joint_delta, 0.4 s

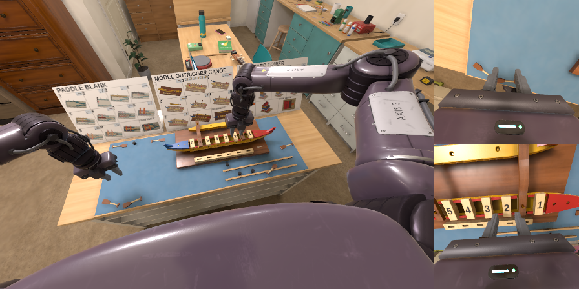R joints 97 36 -113 90 -71 5 -36, 517 -190 129, 1 0 -100, 0 -100 0, 34. L joints 104 70 -121 109 -72 -1 -38, 416 348 127, 0 0 -100, 24 -97 0, 34. Torso joints 782. Base. Camera 124 -14 680, 53 -11 -84, -20 -98 0

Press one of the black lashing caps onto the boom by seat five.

R449499516650510410637500 L497497497497506499499500 T504 B500500500
